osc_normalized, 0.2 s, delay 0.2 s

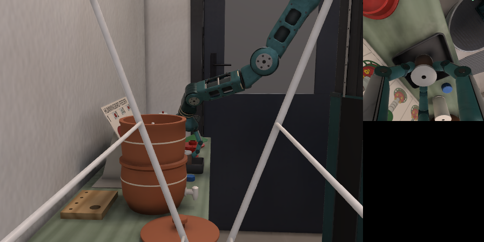R 427 -296 62, -1 -1 -100, -17 99 -1, 44, tips 0 -29 152, 26 15 152, -27 16 152. Base. Camera 857 1001 418, -30 -94 -17, -95 31 -1

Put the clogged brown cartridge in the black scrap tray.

[0.000, 0.000, 0.000, 0.000, 0.000, 0.000, 0.38, 0.000, -0.032, 0.006, 0.038, 0.025, 0.006, -0.038, 0.019, 0.006, 0.000, 0.000, 0.000]
